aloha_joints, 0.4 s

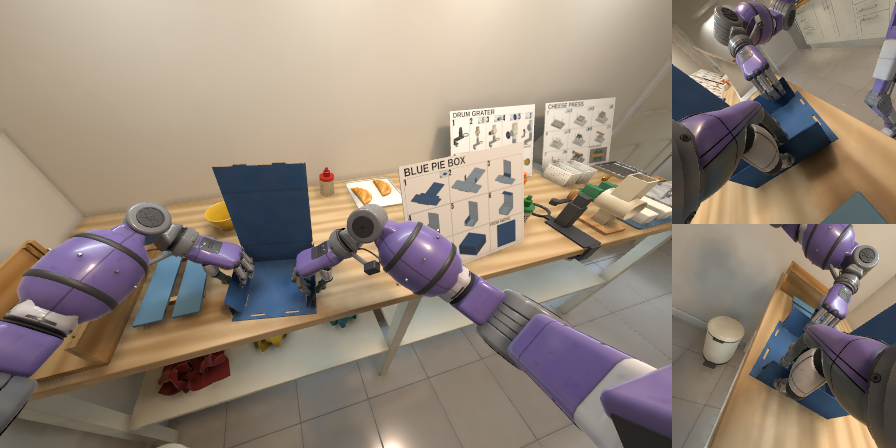R joints 56 30 -40 100 71 -75 -39, 455 -38 39, 1 8 -100, 15 98 8, 8, tips 15 35 123, 21 58 125, 4 59 124, -13 58 121. L joints 72 33 -47 70 95 -84 -77, 517 138 41, -1 -9 -100, 15 98 -9, 7, tips 15 -35 124, 21 -57 125, 4 -58 124, -12 -57 121. Torso joints 470. Base. Camera 149 -20 507, 73 -18 -66, -24 -97 0
[1.252, 0.582, -0.819, 1.222, 1.651, -1.461, -1.344, 0.07, 0.015, -0.035, 0.124, 0.021, -0.057, 0.125, 0.004, -0.058, 0.124, -0.012, -0.057, 0.121, 0.972, 0.515, -0.697, 1.745, 1.240, -1.303, -0.678, 0.08, 0.015, 0.035, 0.123, 0.021, 0.058, 0.125, 0.004, 0.059, 0.124, -0.013, 0.058, 0.121, 0.470, 0.000, 0.000, 0.000]

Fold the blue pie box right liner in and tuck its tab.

[1.256, 0.586, -0.817, 1.221, 1.651, -1.468, -1.344, 0.08, 0.015, -0.034, 0.124, 0.022, -0.059, 0.125, 0.004, -0.059, 0.124, -0.012, -0.058, 0.121, 0.971, 0.518, -0.697, 1.746, 1.239, -1.304, -0.676, 0.00, 0.017, 0.061, 0.112, 0.020, 0.037, 0.116, 0.005, 0.052, 0.121, -0.011, 0.052, 0.119, 0.470, 0.000, 0.000, 0.000]
